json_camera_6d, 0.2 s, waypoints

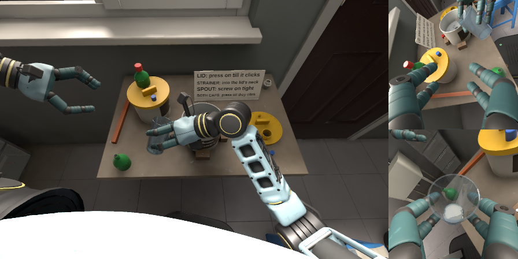R -99 19 489, -84 19 51, 45 -28 85, 41, tips 19 -28 130, 19 29 131, -19 30 131, -19 -28 131. L -276 -87 460, 74 20 65, -15 98 -13, 50, tips 19 33 131, 19 -33 131, -19 -33 131, -19 33 131. Base. Camera 579, 0 -52 -85
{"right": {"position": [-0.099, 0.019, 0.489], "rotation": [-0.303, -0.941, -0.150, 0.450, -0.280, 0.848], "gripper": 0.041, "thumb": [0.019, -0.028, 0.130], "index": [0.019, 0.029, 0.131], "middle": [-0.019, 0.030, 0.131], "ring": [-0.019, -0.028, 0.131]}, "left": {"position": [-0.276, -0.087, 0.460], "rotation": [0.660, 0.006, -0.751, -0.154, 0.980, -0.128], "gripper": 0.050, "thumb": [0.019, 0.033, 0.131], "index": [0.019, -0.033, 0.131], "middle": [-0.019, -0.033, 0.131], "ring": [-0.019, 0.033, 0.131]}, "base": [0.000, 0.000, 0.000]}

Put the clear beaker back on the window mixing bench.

{"right": {"position": [-0.104, 0.033, 0.503], "rotation": [-0.390, -0.873, -0.293, 0.471, -0.463, 0.751], "gripper": 0.026, "thumb": [0.019, -0.015, 0.127], "index": [0.019, 0.008, 0.125], "middle": [-0.019, 0.009, 0.125], "ring": [-0.019, -0.009, 0.125]}, "left": {"position": [-0.277, -0.088, 0.461], "rotation": [0.661, 0.007, -0.750, -0.154, 0.980, -0.127], "gripper": 0.050, "thumb": [0.019, 0.032, 0.130], "index": [0.019, -0.033, 0.131], "middle": [-0.019, -0.033, 0.131], "ring": [-0.019, 0.033, 0.131]}, "base": [0.000, 0.000, 0.000]}
